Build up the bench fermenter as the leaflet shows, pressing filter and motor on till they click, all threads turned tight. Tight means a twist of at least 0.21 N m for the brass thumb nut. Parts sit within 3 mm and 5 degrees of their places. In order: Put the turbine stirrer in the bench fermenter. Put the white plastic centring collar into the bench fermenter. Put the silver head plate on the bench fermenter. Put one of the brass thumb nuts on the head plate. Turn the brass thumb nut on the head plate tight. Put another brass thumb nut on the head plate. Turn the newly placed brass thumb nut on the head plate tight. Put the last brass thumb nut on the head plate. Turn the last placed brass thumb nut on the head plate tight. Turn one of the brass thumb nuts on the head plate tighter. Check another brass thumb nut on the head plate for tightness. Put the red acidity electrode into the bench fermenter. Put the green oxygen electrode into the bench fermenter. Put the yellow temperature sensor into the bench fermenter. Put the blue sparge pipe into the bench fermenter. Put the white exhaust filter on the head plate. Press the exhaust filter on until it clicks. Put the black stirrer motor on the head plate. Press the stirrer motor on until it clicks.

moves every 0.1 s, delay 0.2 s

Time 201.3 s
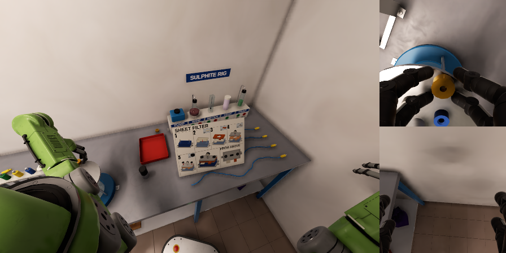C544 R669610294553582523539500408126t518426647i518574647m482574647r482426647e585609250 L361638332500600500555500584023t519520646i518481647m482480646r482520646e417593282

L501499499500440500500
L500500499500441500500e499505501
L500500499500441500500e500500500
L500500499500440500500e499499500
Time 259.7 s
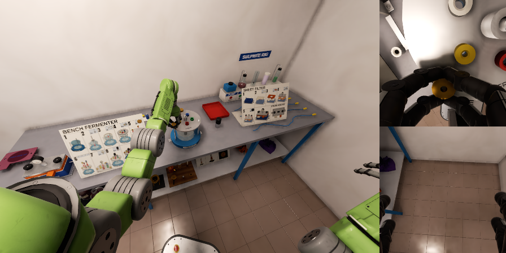C544 R668610293553582523539500408126t518426647i518574647m482574647r482426647e584608249 L473638397500600500596500471000t519506644i518494645m482496644r482507644e462585320

Lt499497498i500511494m500509496r500489495
L499498498501501500500t499498499i500508496m500507497r500491496
Lt499499499m500506497r500492496
Lt499498499
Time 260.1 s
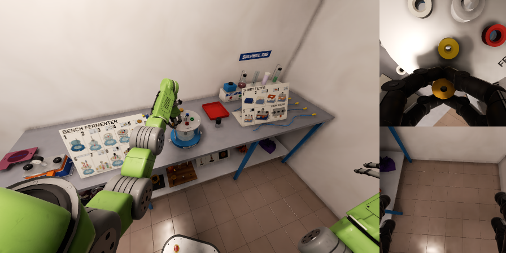C544 R668610293553582523539500408126t518426647i518574647m482574647r482426647e584608249 L473637397500600500582500443000t519507644i518493645m482495644r482507645e462583320

L499498498t499499499i500507496m500505497r500493496
Lt499504501i500499499m500497500r500501499
Lt499510502i500491501m500489502r500509501
Lt499512503i500488502m500486503r500512502
Lt499511503i500487502m500486503r500512503
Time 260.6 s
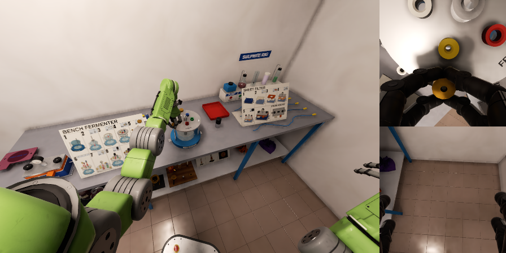C544 R669610293553582523539500408126t518426647i518574647m482574647r482426647e584608249 L473637397500600501582501442001t519509644i518492645m482494644r482508644e462583320

Li500493501m500492501r500507501
Lt500501500i500498500m500497500r500502500
hold
L499499499500487500500m500501500r500499500
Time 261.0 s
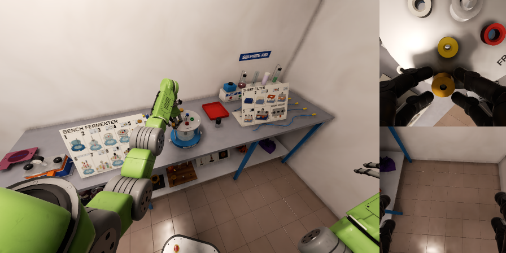C544 R669610293553582523539500408126t518426647i518574647m482574647r482426647e584608250 L473637397500600501582501442025t518521647i518480647m482480647r482520646e462583320

L499499498500463500500t500499500
L499499498500446500500
L499500498500441499500
L499499499500441499500
